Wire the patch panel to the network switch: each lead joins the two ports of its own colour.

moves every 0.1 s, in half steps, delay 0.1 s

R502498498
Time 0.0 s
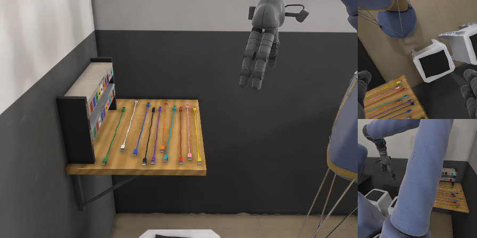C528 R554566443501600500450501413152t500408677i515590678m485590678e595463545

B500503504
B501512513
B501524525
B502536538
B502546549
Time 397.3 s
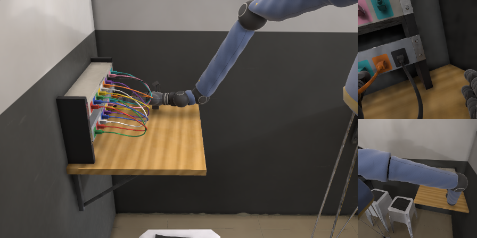C528 R438658600402509520522534591152t500407676i515590678m485591678e575554577

R492494497
R491494495
R491494495
R491496495
R491496495t500501501
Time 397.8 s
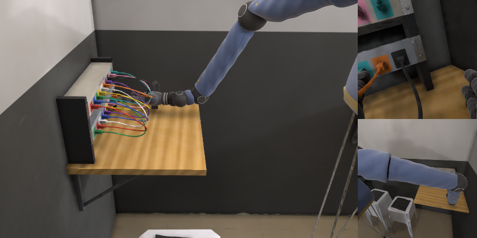C528 R437658601402508519521534592152t500407676i515590678m485591678e575554577

hold
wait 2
R491496495t500501500
hold
R490496497
hold
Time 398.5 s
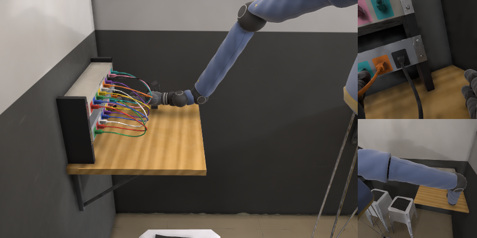C528 R437658601402508518519535592152t500407676i515590678m485591678e574555576

R490496497t500502501
hold
Rt500503501
hold
hold
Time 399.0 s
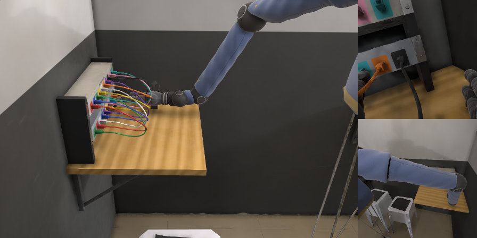C528 R436658601402508517519534592152t500407676i515590678m485591678e574555576

R492496497
R494496497
R497496494
R503496496t500503502
R507496495
R514496496t500503501
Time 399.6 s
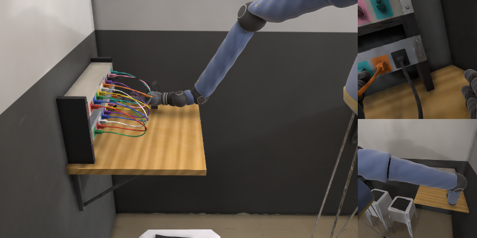C528 R437658601402508519520534592152t500409677i515590678m485591678e575555577

R522498497
R522498499
R514496500t500499499
R506496499t500497499
hold
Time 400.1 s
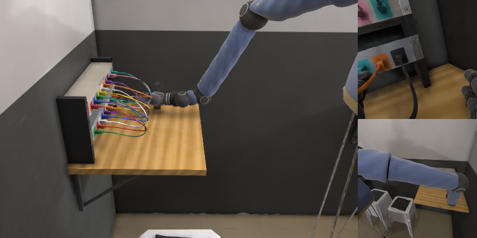C528 R440659601402509520522534591152t500409677i515590678m485591678e577554578

hold
hold
R518498498504500500500
R532500500510500497500
R538500501512500497500
R536500500510498497500e504498501
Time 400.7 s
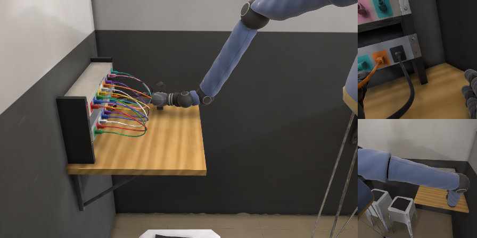C528 R445659601403510521523529593152t500408677i515590678m485591678e579553580

R538502501509498495500
R539500503511498495500
R540500501512498497500
R542500499510498497500
R546500500508498497500
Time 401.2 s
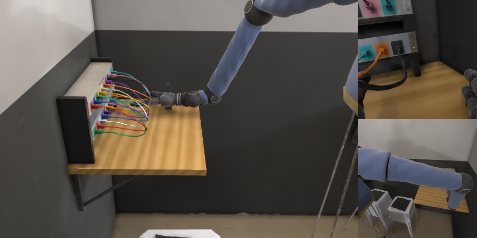C528 R455661602403512520522519596152t500408677i515590678m485591678e583550582

R550500500508498497500
R554498499506500497500
R558498499504500498500
R563498500e519494508
R566498498500498498500e519492508
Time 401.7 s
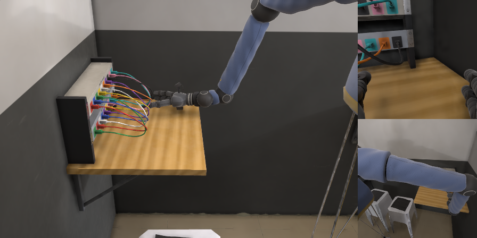C528 R470662603403514521523514596152t500408677i515590678m485591678e590546586

R568496498498500498500
R570494497498500498500
R571488491496500499500e542488515
R571474489494500497500e557474521
R566454480487500494500
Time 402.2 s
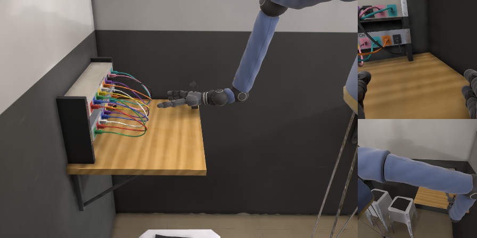C528 R489660602404517521524517596152t500408677i515590678m485591678e602540591

R559434471481500492500
R554424465477500491500
R550422464477500491500
R542432469479500491500
R531446474483500492500
